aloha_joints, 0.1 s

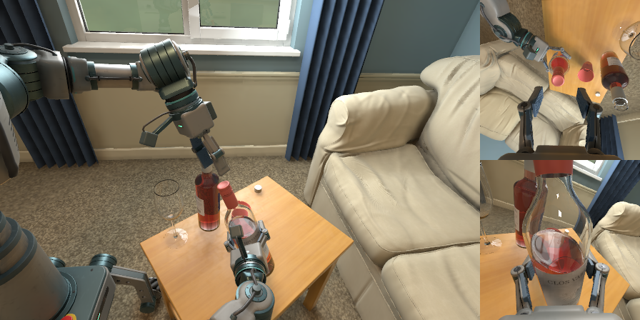R joints 70 28 -78 71 -35 41 -117, 595 27 649, 7 96 -27, 93 3 36, 72. L joints 94 29 -65 118 68 -100 -65, 516 51 850, 37 -15 -92, -49 80 -33, 60. Torso joints 162. Camera 517 -371 1174, 10 80 -59, 99 -10 4
[1.635, 0.512, -1.136, 2.068, 1.192, -1.749, -1.136, 0.62, 1.219, 0.496, -1.364, 1.245, -0.605, 0.710, -2.034, 0.75, 0.162]

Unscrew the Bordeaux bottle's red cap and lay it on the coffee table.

[1.604, 0.495, -1.155, 2.037, 1.168, -1.725, -1.128, 0.62, 1.220, 0.499, -1.366, 1.252, -0.608, 0.706, -2.033, 0.65, 0.162]
